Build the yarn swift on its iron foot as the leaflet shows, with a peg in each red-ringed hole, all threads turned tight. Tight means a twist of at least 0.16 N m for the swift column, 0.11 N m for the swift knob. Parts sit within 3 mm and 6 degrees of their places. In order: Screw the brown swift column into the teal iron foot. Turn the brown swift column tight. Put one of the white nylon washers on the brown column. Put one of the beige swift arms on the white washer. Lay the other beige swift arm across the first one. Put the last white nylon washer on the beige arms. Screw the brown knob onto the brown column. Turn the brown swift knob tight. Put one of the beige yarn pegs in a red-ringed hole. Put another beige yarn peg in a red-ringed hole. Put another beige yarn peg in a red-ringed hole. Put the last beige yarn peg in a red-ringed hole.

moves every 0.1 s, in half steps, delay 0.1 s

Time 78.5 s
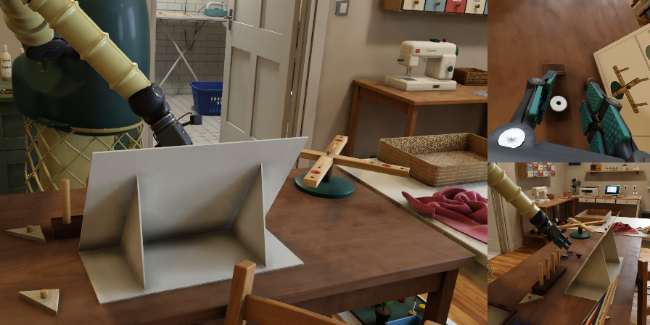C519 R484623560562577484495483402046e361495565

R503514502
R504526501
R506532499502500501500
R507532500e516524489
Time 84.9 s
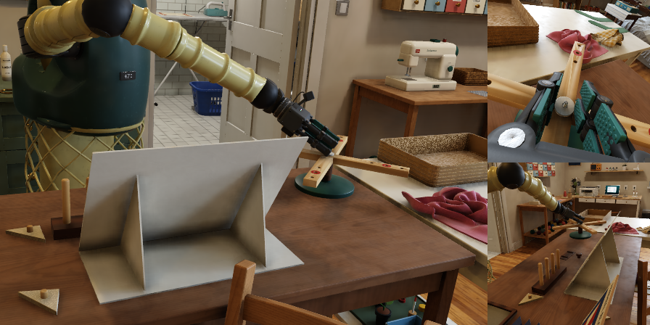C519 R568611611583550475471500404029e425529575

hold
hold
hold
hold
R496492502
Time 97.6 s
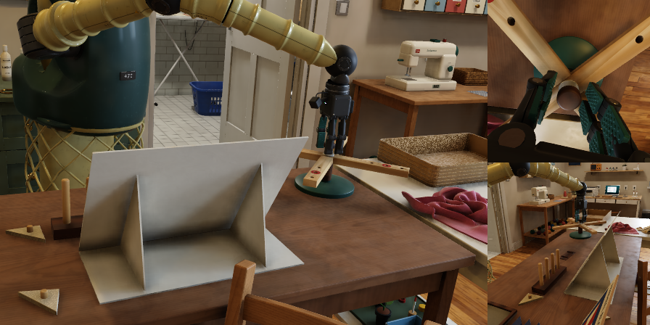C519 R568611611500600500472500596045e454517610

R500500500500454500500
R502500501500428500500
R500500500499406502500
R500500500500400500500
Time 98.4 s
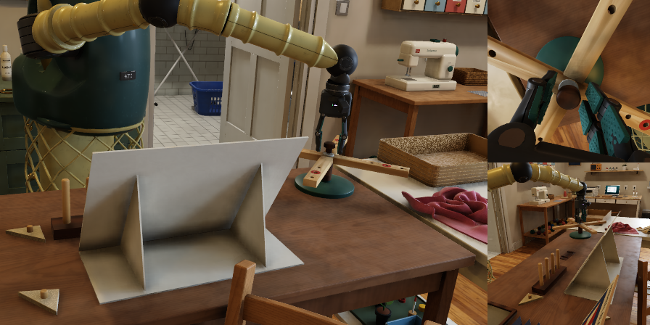C519 R568611611499600500400499497045e452526603

R500500500500398500500
R500498500500398500500
R499500502500396500500
R499500502500398500500e495512491
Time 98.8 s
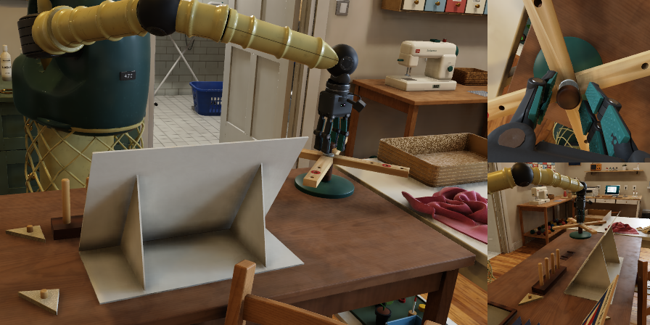C519 R568611611499600500432499427045e451531600

R500500500500398500500
R502500501500398500500
R500500500500398500500
R498500499500398500500
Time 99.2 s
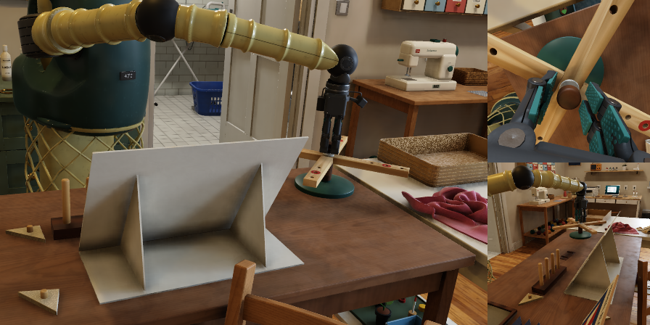C519 R568611611499600500504500400045e451534598

R500498500500398500500
R500500503500398500500
R499502502500398500500
R500500500500396500500
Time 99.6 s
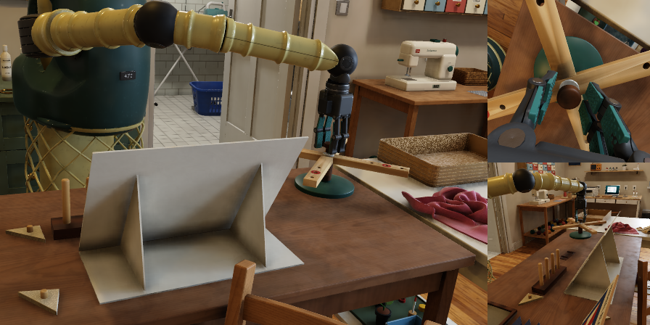C519 R568611611499600500574500433045e450538596

R500498500500398500500
R500500500500398500500
R500500500500396500500
R500500500500398500500
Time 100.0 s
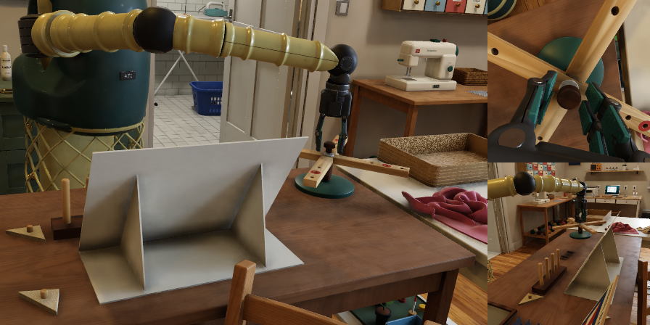C519 R568611611499600500600501506045e450541595

R500498500500398500500
R500498500500396500500
R500500500500398500500
R499502502500400500500
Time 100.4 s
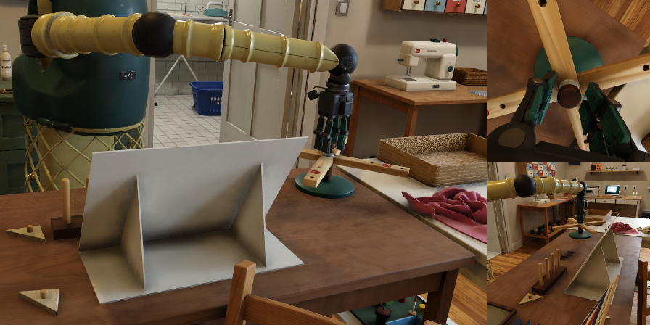C519 R568611611499600501566500575045e450544595

R500500500498404499500
R500498500498420499500
R499498502500442500500
R500500503500466500500
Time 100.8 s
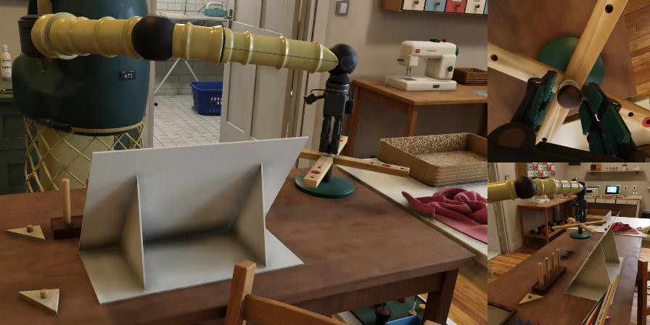C519 R568611611500600500511500599045e450545594

hold
R500500500
R498500499500500500460
R500500500500500500460
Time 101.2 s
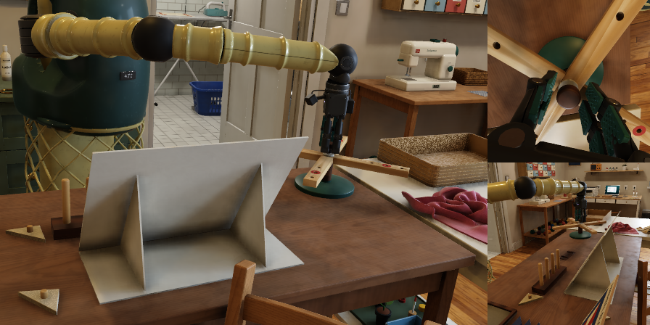C519 R568611611500600500506500600045e450545594

R500500500500500500460
R500500500500500500466
R500500500500504500500
R500500500500520500500
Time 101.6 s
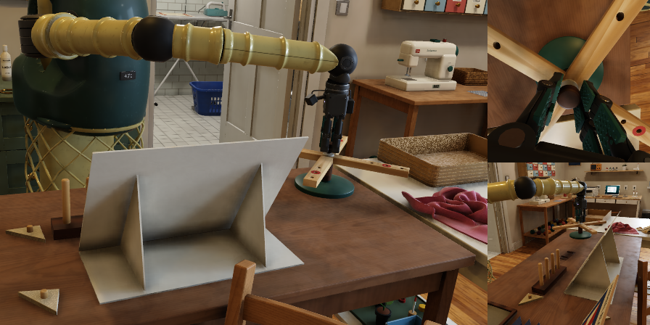C519 R568611611500600500507500600028e450545594

R500500500499542502500
R500500500500568500500
R500500500500590500500
R500500500500598500500
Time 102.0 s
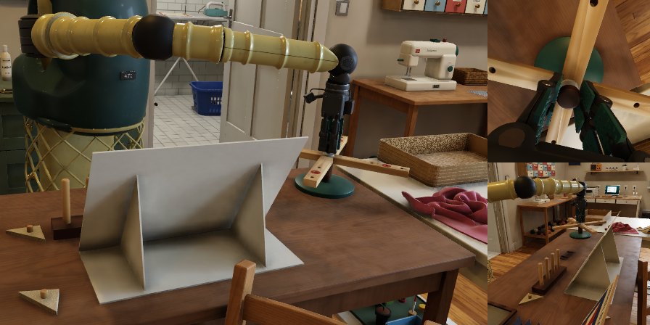C519 R568611611499600500554500584028e450544594

R500500500500600500500e499480504
R500500500500602500500
R500500500500602500500
R500500500500600500500
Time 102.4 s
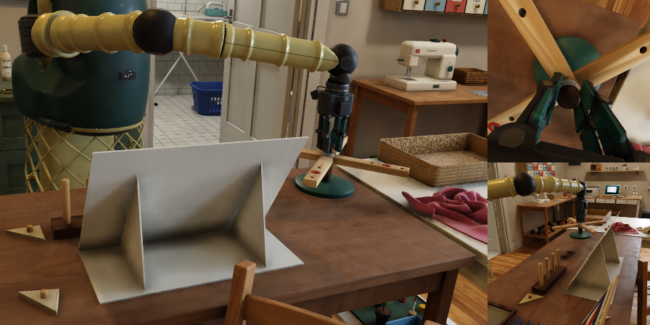C519 R568611611499600500598501522028e450541596

R500500500500600500500
R500500500500600500500
R500500500500602500500
R500500500500602500500
